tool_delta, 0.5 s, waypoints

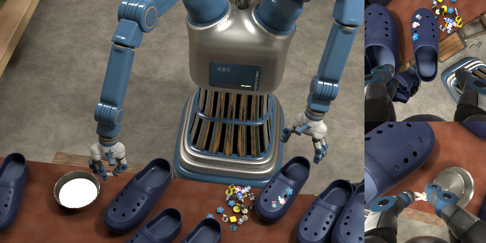R -250 1494 1080, -10 95 -29, -97 -16 -18, 22, tips 0 -29 115, 16 7 119, -16 25 118. L 374 1437 1134, -19 94 -28, -78 3 63, 103, tips 0 64 116, 15 -62 118, -16 -62 118. Camera 1613, 0 76 65, 100 1 0

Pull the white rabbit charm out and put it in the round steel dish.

R483589538483513554486t500502499i499499500m501496499 L500500500500500500501t500500500i500499500m500500500
